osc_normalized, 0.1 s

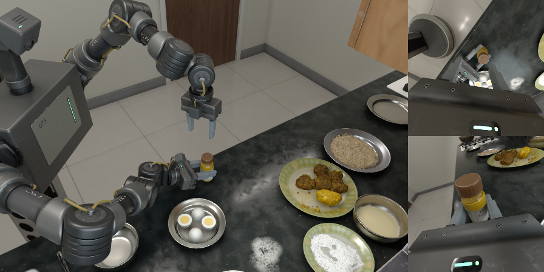R 618 33 48, 76 59 -26, 61 -79 0, 41. L 587 53 192, 1 -1 -100, 96 -30 1, 62. Camera 743 -686 846, -15 73 -67, 98 20 1

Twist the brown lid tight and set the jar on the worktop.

[0.001, 0.001, -0.008, 0.000, 0.000, 0.000, 0.43, -0.038, 0.034, 0.008, 0.000, 0.000, 0.000, -0.12]
